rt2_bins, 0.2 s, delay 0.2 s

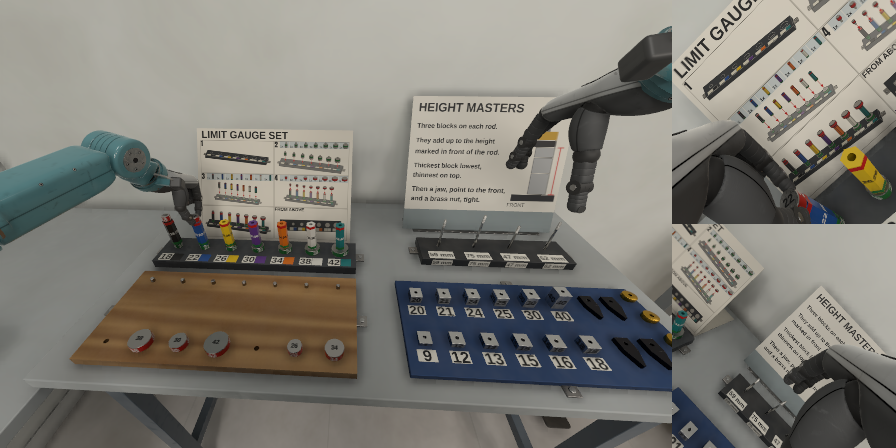R 479 -292 303, 0 0 -100, 100 0 0, 96, tips 15 -12 123, 21 106 124, 4 106 125. L 715 308 102, 1 -1 -100, -99 10 -1, 8, tips 16 -29 124, 16 -60 125, 7 -45 63. Base. Camera 173 -5 463, 81 -4 -59, -5 -100 0

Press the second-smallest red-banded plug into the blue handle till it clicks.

0 128 128 128 128 128 128 0 128 128 128 128 128 128 128 128 128 129 127 136 128 128 128 255 128 128 128 128 128 128 128 128 128 128 128 128
